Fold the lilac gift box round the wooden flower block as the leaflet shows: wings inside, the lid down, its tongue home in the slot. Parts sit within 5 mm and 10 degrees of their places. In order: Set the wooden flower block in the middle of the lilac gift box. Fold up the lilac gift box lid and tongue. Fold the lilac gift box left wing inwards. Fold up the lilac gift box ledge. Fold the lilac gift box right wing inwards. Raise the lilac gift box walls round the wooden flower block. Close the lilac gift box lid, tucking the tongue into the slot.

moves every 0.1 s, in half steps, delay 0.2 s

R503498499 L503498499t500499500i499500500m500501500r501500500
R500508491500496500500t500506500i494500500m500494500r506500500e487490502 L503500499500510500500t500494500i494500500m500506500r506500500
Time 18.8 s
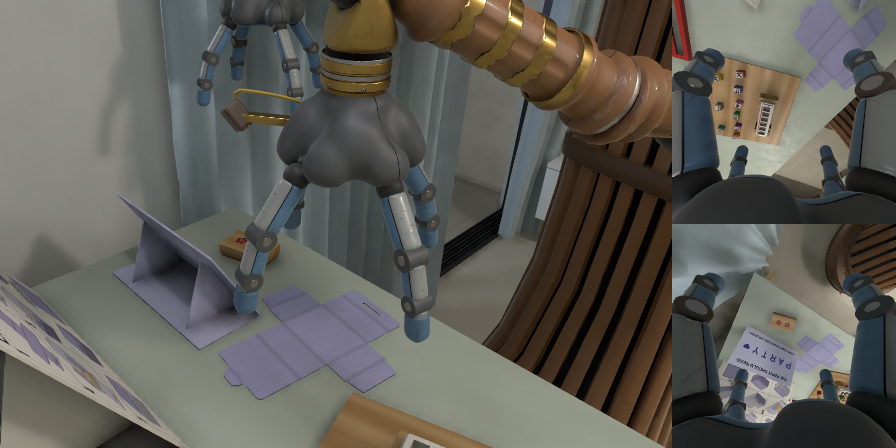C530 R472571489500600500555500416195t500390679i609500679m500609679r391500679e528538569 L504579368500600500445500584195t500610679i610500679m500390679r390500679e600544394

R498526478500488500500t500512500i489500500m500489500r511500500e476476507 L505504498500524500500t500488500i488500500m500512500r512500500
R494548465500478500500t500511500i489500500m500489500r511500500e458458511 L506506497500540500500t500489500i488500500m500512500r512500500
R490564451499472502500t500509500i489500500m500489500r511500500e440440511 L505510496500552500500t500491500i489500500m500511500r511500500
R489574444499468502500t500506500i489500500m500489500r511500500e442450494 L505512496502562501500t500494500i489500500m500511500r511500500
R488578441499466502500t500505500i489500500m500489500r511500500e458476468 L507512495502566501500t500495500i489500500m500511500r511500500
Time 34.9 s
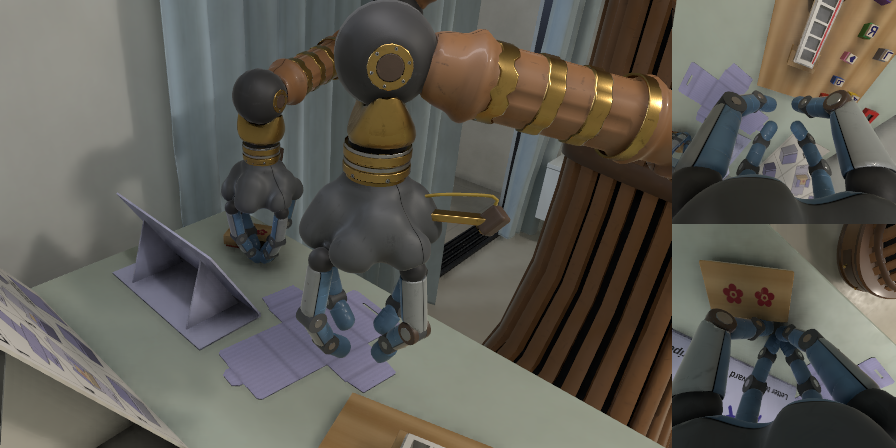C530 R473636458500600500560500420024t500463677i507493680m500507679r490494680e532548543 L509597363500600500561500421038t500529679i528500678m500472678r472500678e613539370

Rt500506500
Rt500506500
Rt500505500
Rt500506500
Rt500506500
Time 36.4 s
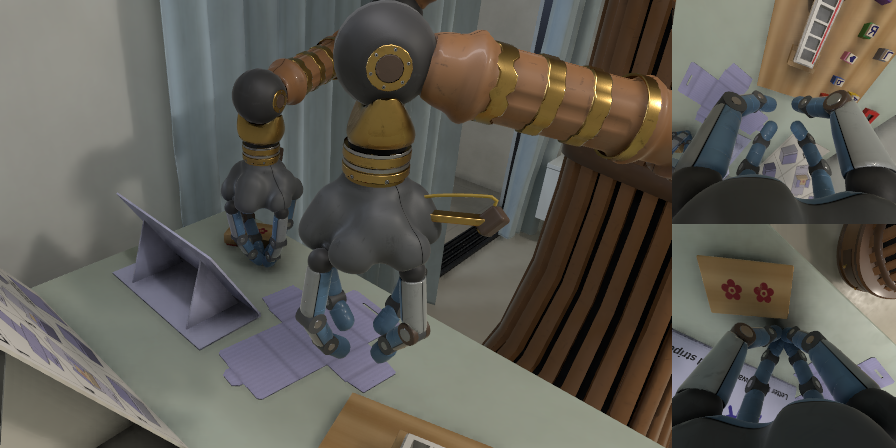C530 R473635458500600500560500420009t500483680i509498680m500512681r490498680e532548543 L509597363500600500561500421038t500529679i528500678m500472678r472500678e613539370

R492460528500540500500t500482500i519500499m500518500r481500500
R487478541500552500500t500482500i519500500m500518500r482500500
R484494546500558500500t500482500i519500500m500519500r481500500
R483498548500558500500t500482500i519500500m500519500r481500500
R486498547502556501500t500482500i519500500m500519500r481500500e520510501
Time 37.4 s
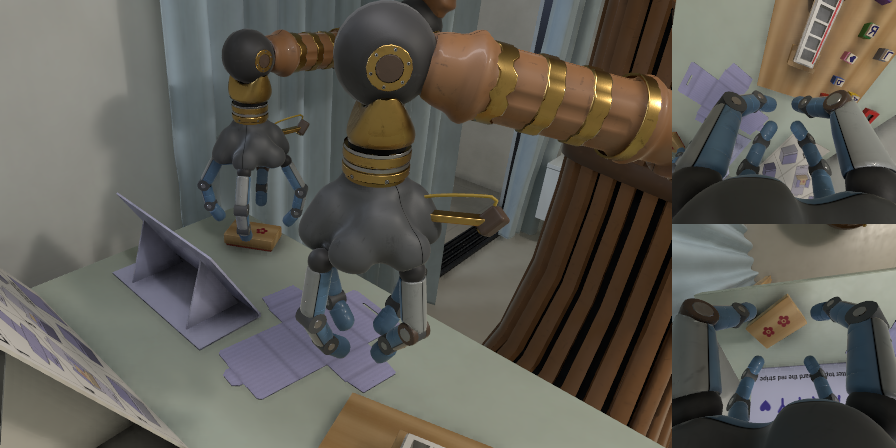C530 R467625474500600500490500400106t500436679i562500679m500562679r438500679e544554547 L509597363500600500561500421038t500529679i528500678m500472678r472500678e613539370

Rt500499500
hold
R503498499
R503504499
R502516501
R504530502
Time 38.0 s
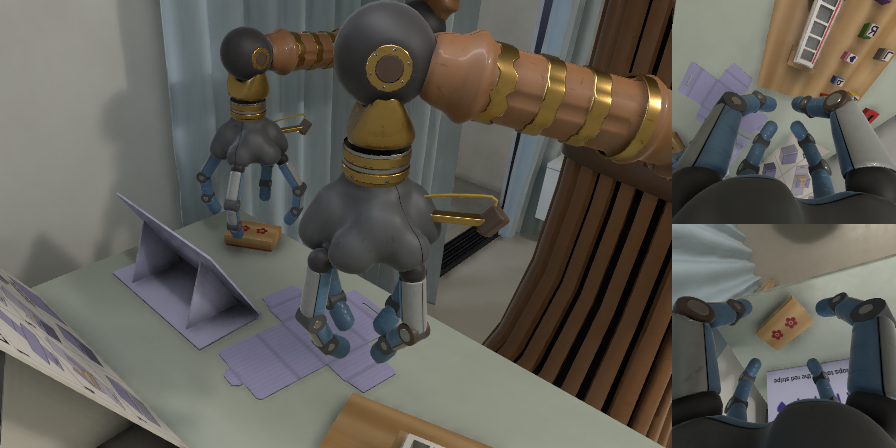C530 R466625477500600500477500403121t500429679i570500679m500570679r430500679e545555546 L509597363500600500561500421038t500529679i528500678m500472678r472500678e613539370

R503540504
R501540503
R502530501
R504518502500502500500
hold
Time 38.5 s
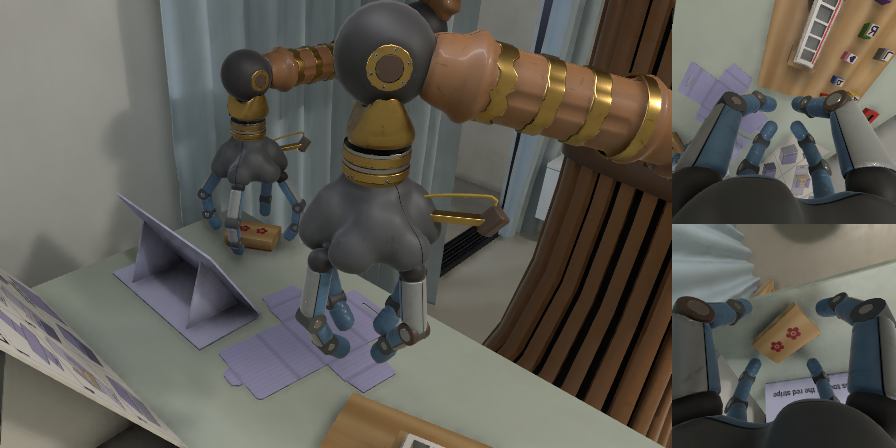C530 R466633478500600500477500403121t500429679i570500679m500570679r430500679e546555545 L509597363500600500561500421038t500529679i528500678m500472678r472500678e613539370

hold
R503498499
hold
Rt500505500i495500500m500496500r504500500
Rm500495500r505500500
Rt500505500i495500500m500495500
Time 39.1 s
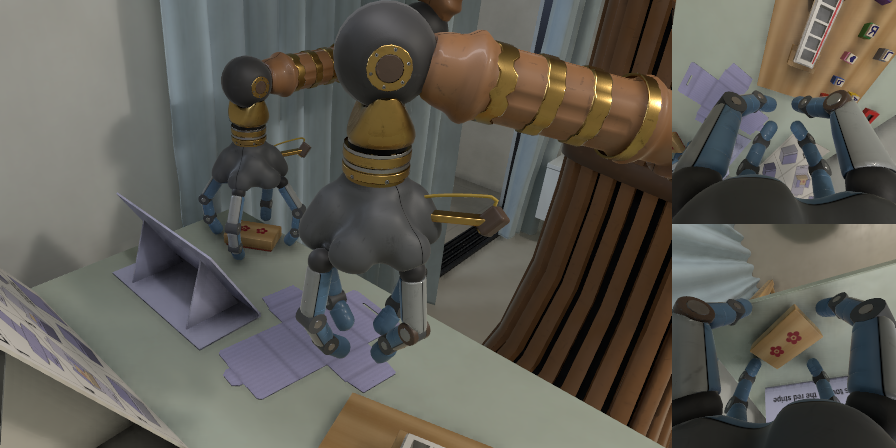C530 R466636478500600500476500403121t500429679i570500679m500570679r430500679e546555545 L509597363500600500561500421038t500529679i528500678m500472678r472500678e613539370

Rt500505500i495500500m500495500r505500500
Rt500505500i495500500m500495500r505500500
Rt500505500i495500500m500495500r505500500
Rt500505500i495500500m500495500r505500500
Rt500505500i495500500m500495500r505500500
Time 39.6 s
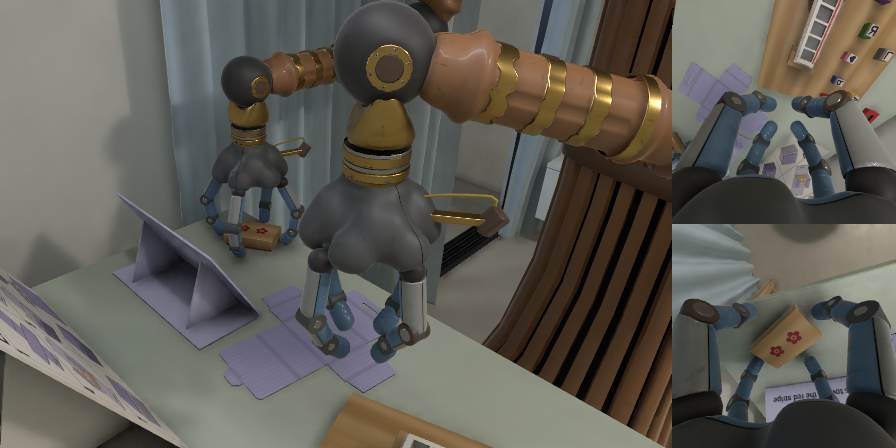C530 R466636478500600500476500403106t500438679i563500679m500563679r437500679e546555545 L509597363500600500561500421038t500529679i528500678m500472678r472500678e613539370

Rt500505500i495500500m500495500r505500500
Rt500505500i495500500m500495500r505500500
Rt500505500i495500500m500495500r506500500
Rt500505500i500499500m500495500r506500500
Rt500505500i501500500m500495500r501500500
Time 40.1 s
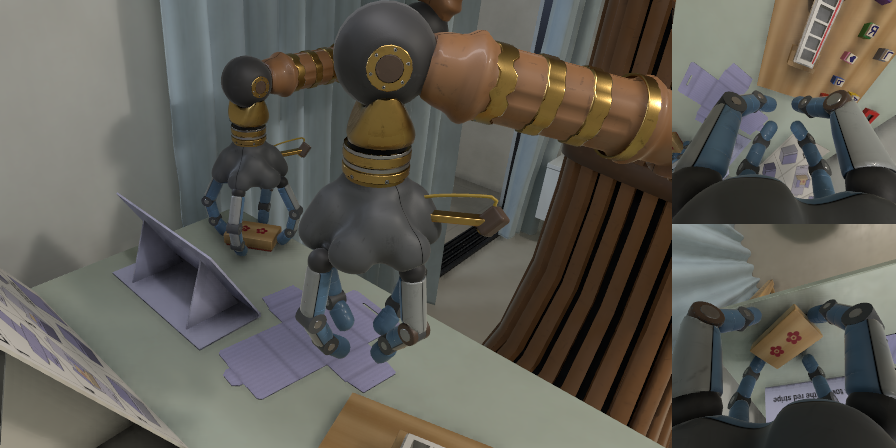C530 R466636478500600500476500403093t500444679i557500679m500557679r443500679e546555545 L509597363500600500561500421038t500529679i528500678m500472678r472500678e613539370

Rt500505500m500495500
Rt500505500m500495500
Rt500505500m500495500
Rt500505500m500495500
Rt500505500m500495500
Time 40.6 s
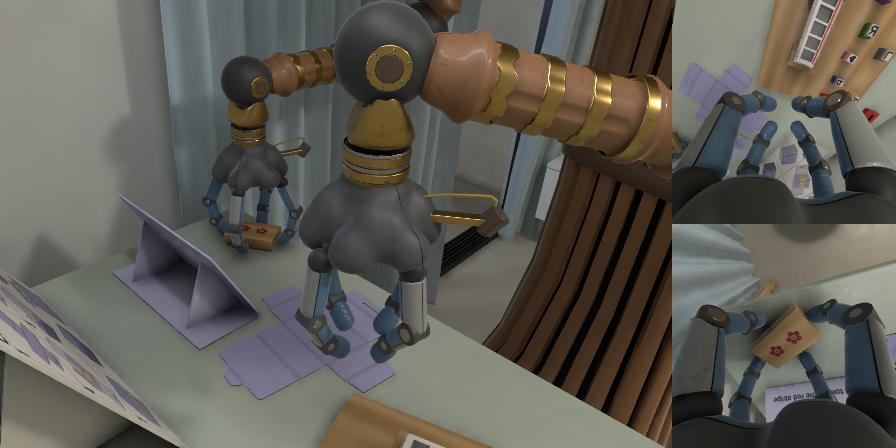C530 R466636478500600500476500403078t500452679i557500679m500550679r445500679e546555545 L509597363500600500561500421038t500529679i528500678m500472678r472500678e613539370

Rt500505500m500495500
Rt500505500m500495500
Rt500505500m500495500
Rt500505500m500495500
Rt500505500m500495500
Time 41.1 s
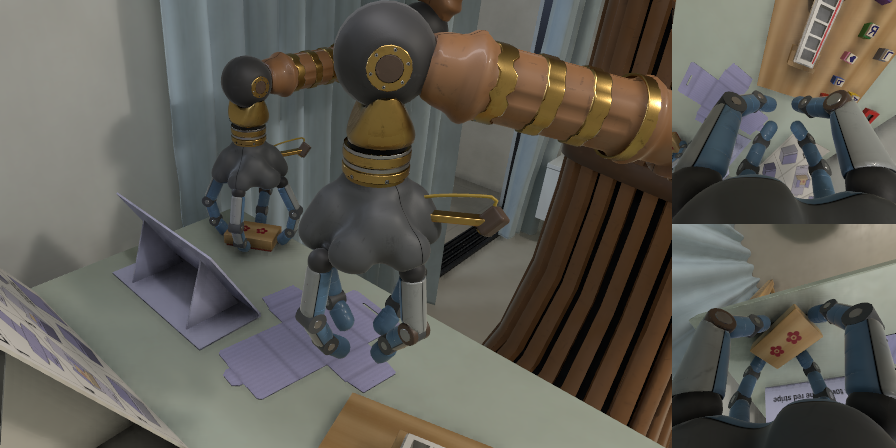C530 R466636478500600500476500403061t500461679i557500679m500542679r445500679e546555545 L509597363500600500561500421038t500529679i528500678m500472678r472500678e613539370

Rt500499500m500495500
Rt500503499i494500499m500494498r507500499
Rt500515493i476500494m500478490r524500493
Rt500527486i461500485m500464480r540500484
Rt500531483i455500480m500458474r546500479
hold
R502492501t500529484i456499481r544499480
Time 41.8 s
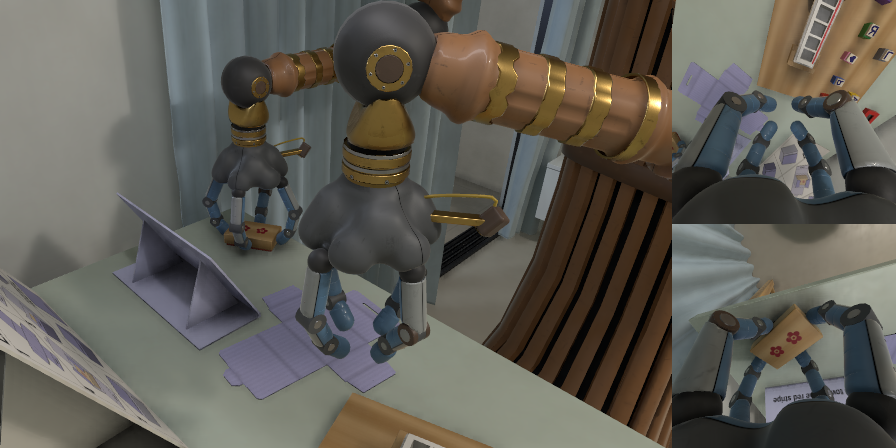C530 R466636478500600500476500403051t500465678i554500678m500536678r447500679e546555544 L509597363500600500561500421038t500529679i528500678m500472678r472500678e613539370

R502478501
R505460496e490494506
R513442484500504500500e487494502
R521440466500510500500e487496491
R535454439500518500500e488498471
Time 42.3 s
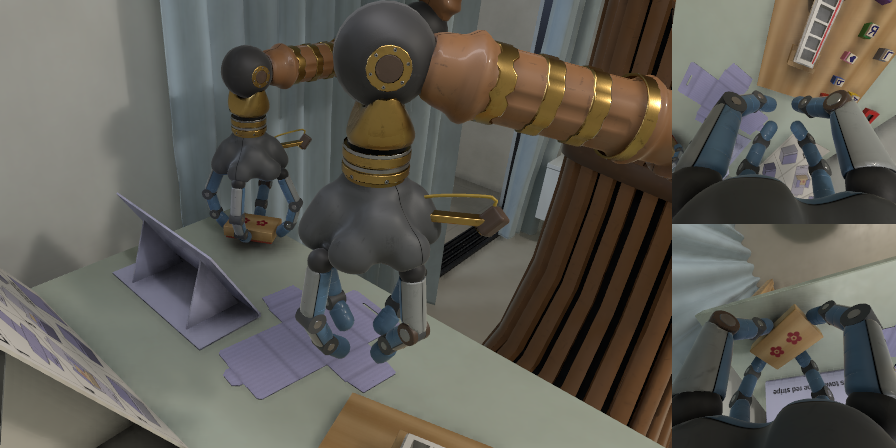C530 R466630477500600500476500403051t500466678i554500678m500536678r448500679e546555545 L509597363500600500561500421038t500529679i528500678m500472678r472500678e613539370

R546468418500526500500e489500458
R551478409500528500500e487500452
R550484407500526500500
R549484408500526500500
R551484409500528500500
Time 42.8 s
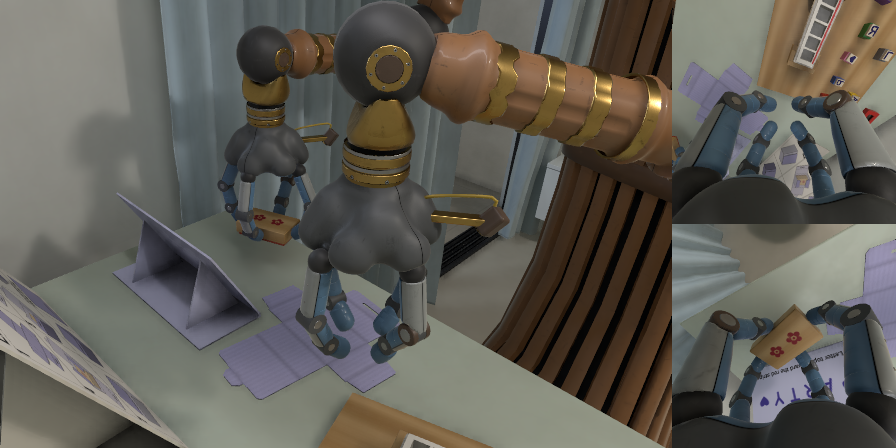C530 R476620457500600500457500410051t500466678i554500678m500536678r448500678e545556538 L509597363500600500561500421038t500529679i528500678m500472678r472500678e613539370

R550484411497528501500
R550484411497526501500e479488450
R548484410500526500500e474484447
R547486412498526499500e477484442
R544486422497524501500e483486448
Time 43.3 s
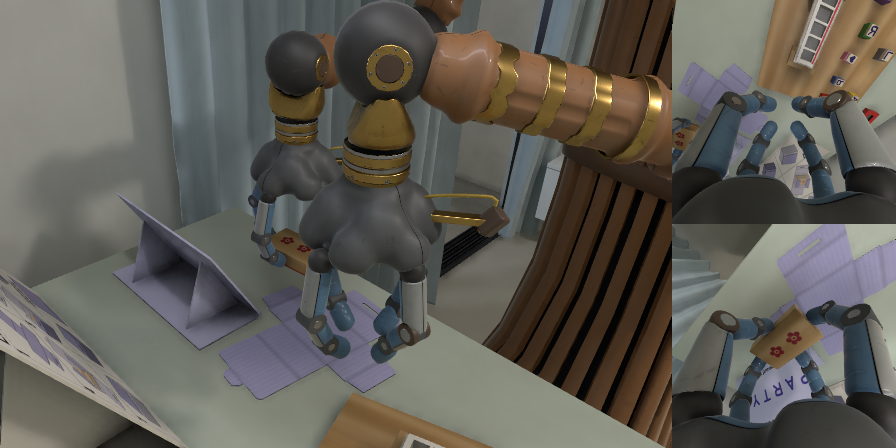C530 R488617435500600501437500423051t500466678i554500678m500536678r448500678e542554524 L509597363500600500561500421038t500529679i528500678m500472678r472500678e613539370

R537488436497518501500
R527490453497514501500
R519492469498510499500
R509494487
hold
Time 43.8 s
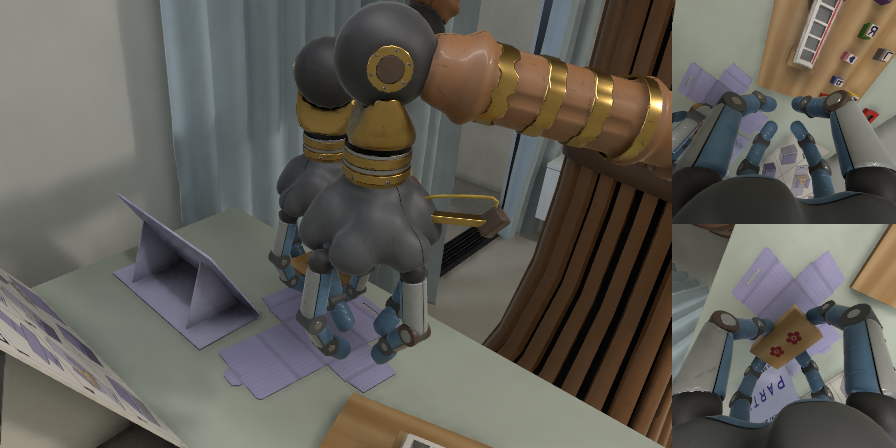C530 R499614414500600501422500438051t500466678i554500678m500536678r448500678e538551511 L510597363500600500561500421038t500529679i528500678m500472678r472500678e613539370

hold
hold
hold
R501498503
R498500504
hold
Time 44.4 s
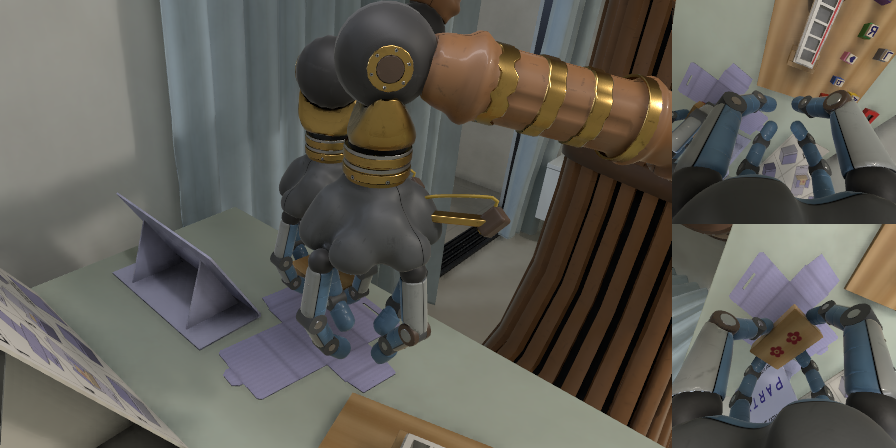C530 R500614413500600500421500439051t500466678i554500678m500536678r448500678e538551510 L509597363500600500561500421038t500529679i528500678m500472678r472500678e613539370

R501498503
hold
hold
R502506501e495504497 L502506501e493502496
R502520501i456498481e495518497 L502520501e493516496
R501536503e496532495 L502536501e494532499
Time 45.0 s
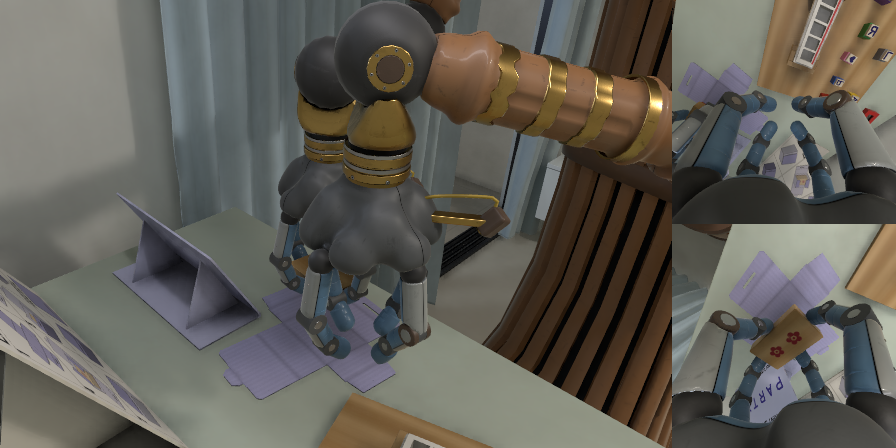C530 R499614413500600500421500439051t500466678i554500678m500536678r448500678e538551510 L509597363500600500561500421038t500529679i528500678m500472678r472500678e613539370

R501546503e497538496 L501546503e495538502
R502548501e497538496 L501550503e495540502
R502542501499500502500e497538496 L504544502e496538500
R502530501e495536497 L504530502e495536497
R504514502e493526496 L502512501e491524495
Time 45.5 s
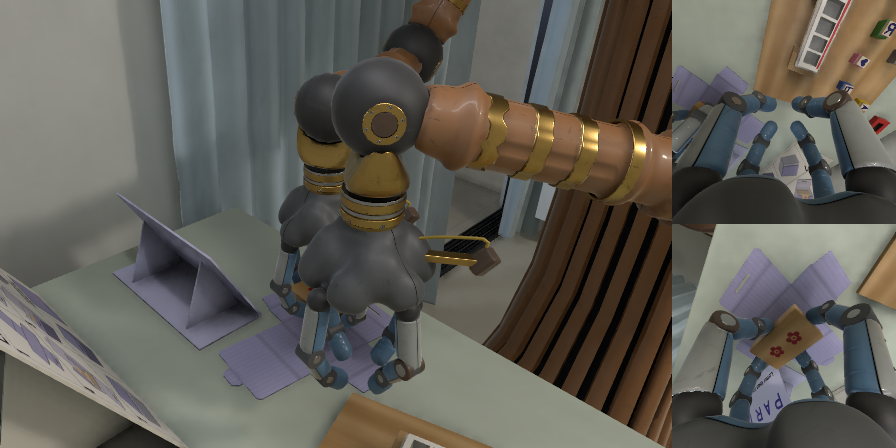C530 R499624413500600500421500439051t500466678i554500678m500536678r448500678e538559510 L509607363500600500561500421038t500529679i528500678m500472678r472500678e613548370

hold
hold
R501498503
Rm499459475r544498479
hold
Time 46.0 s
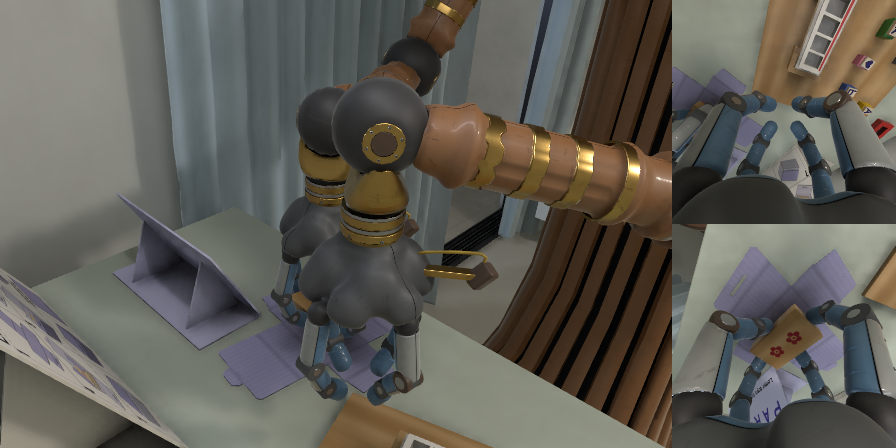C530 R499629413500600500421500439051t500466678i554500678m500536678r448500678e538566510 L509611362500600500561500421038t500529679i528500678m500472678r472500678e613554370

R501508503
R503520504
R504530505
R504534505
R503526504
R503516504500500500500
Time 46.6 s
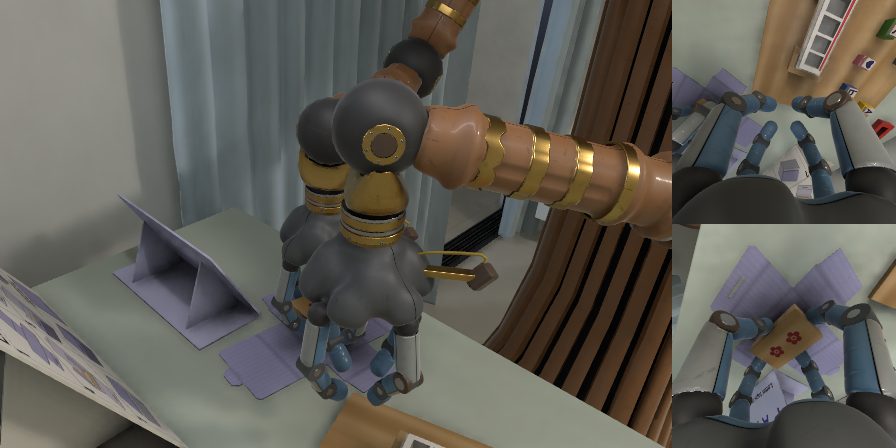C530 R500633414500600500421500439051t500466678i554500678m500536678r448500678e539566511 L509612363500600500561500421038t500529679i528500678m500472678r472500678e613554370

R508510502
R515510501500500500500
R530510500
R541510499
R539510498
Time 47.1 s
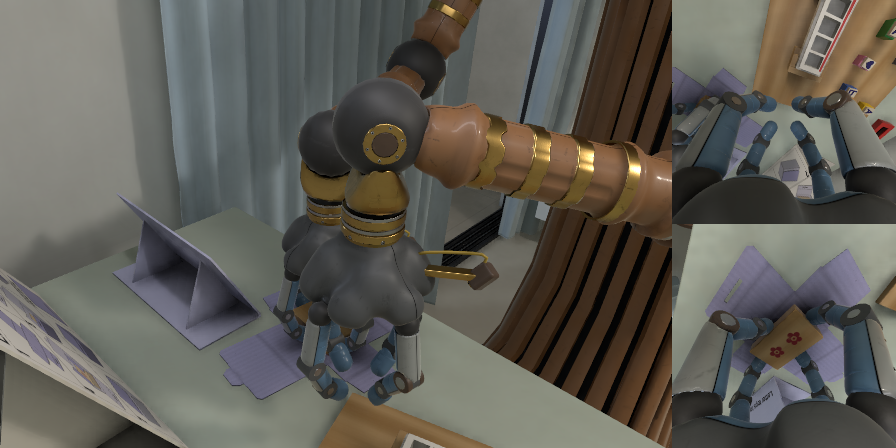C530 R501636414500600500421500439051t500466678i554501678m500536678r448500678e540567511 L510612363500600500561500421038t500529679i528500678m500472678r472500678e613554370

R530510500
R520510501
hold
hold
Rt500524488i462497485m500464480r539498484
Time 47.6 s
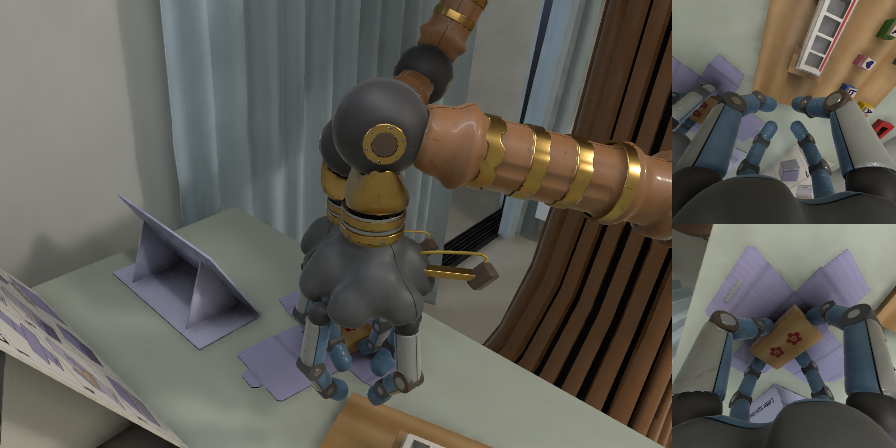C530 R507636413500600500421500439051t500466678i554501678m500536678r447500678e544569511 L510612363500600500561500421038t500529679i528500678m500472678r472500678e613554370

Rt500510496i483499496m500484494r517499496
Rt500499500i500500501m500500501r500500501
Rt500499500i501500500m500501500r499500500
Rt500498500i502500500m500501500r499500500
Rt500498499m500501499r499500499
Rt500495500i504500500m500504500r497500500
Rt500483500i512500500m501517500r490500500
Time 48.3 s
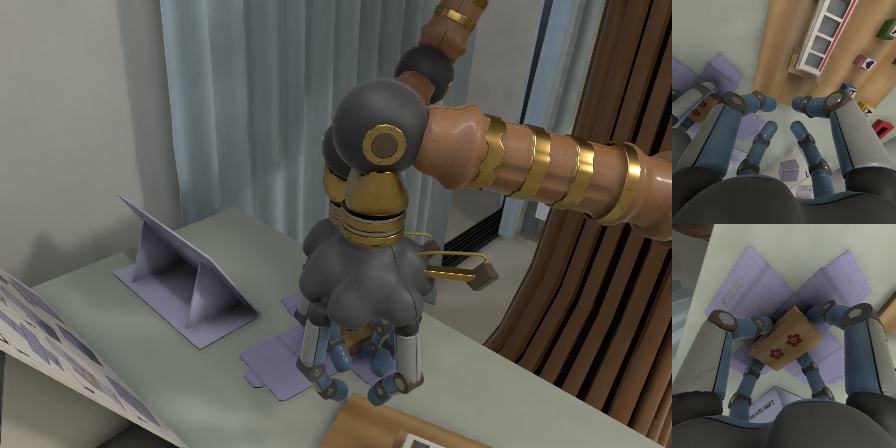C530 R508637413500600500421500439055t500464678i556501678m500539679r445500679e544569511 L510612363500600500561500421038t500529679i528500678m500472678r472500678e613554370

Rt500479501i520499500m501526499r482500500
Rt500477501i527499500m501532499r475500500
Rt500480501i531499499m500533498r469500499
Rt500479500i533499498m500520500r467499498
Rt500476499i532500496m500513501r467499496
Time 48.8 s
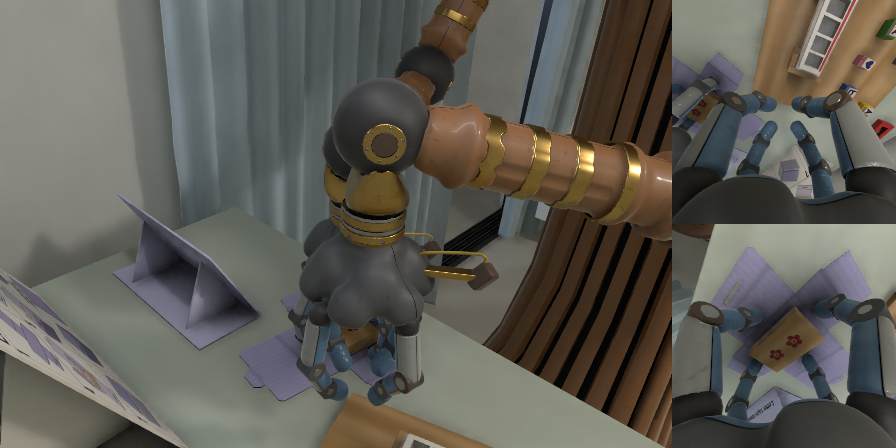C530 R508637413500600500421500439100t500442678i571500678m500561678r431500678e544569511 L510612363500600500561500421038t500529679i528500678m500472678r472500678e613554370

Rt500471498i517500499m500510502r482500499
Rt500477499i507500501m500516501r493500501
Rt500484500i502500503m500524500r496500503
Rt500494501m500522499r499500502
Rt500500501i499500501m500517498r501500501
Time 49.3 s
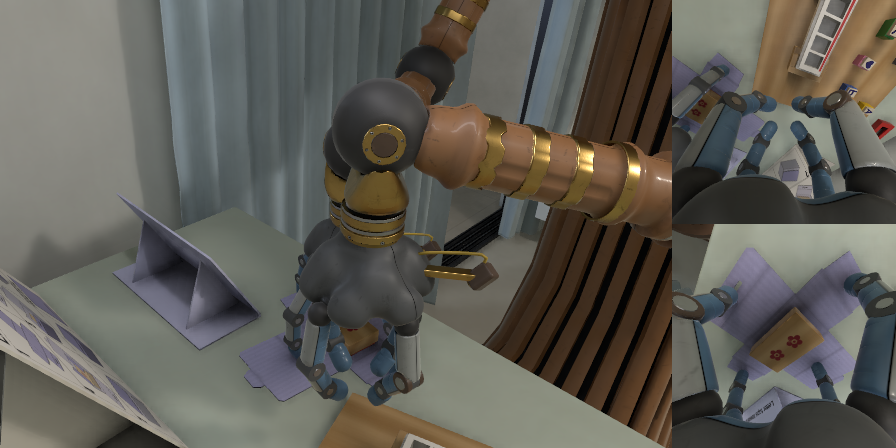C530 R508637413500600500421500439161t500405678i609500676m500586679r393500676e545569511 L510612363500600500561500421038t500529679i528500678m500472678r472500678e613554370

Ri497500501m500505499r504500501
Rm500496501
Ri497501501m500492501r503500501
hold
hold
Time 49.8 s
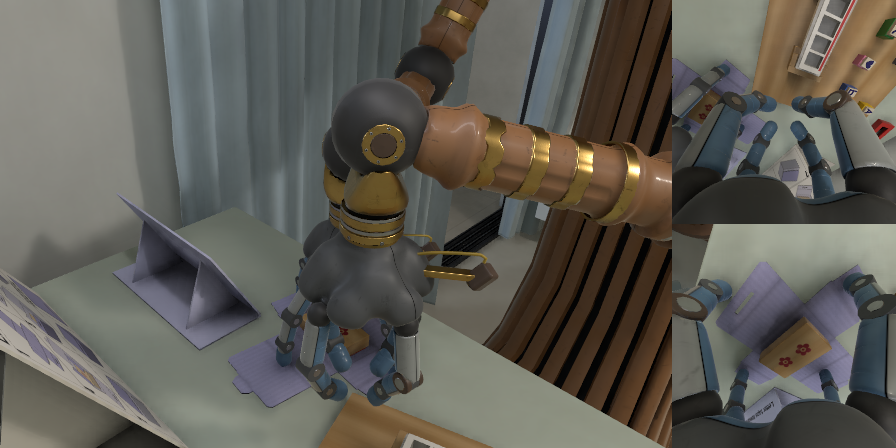C530 R508637413500600500421500439188t500400679i609500678m500608678r393500678e544569511 L509612363500600500561500421038t500529679i528500678m500472678r472500678e613554370

Rm500498500
Ri498500501m500498501 L501500503
R502486501 L491504513
R501470503500498500500m500498501 L476510528501500498500
R501454512500488500500i499500500r501500500 L460518544
R503444524500476500500m500500499r502500499e484496517 L448524558502500496500
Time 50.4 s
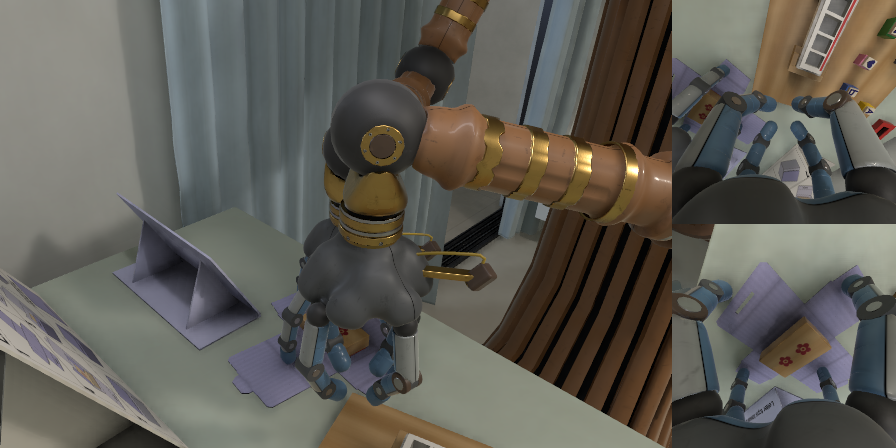C530 R508636413500600500421500439180t500400679i607500679m500600679r395500679e544569511 L509612363500600500561500421038t500529679i528500678m500472678r472500678e613554370

R507458542500456500500i498500499r503500499 L442528566502500496500
R510480558501438498500i497500499r503500499 L436528568501498498500
R512492566501428498500i496500499m500501500r503500500 L438528569501500498500
R512494566503426499500i496500500e508506552 L438528569503500499500
R512494566503426499500e503502554 L441530555503500499500
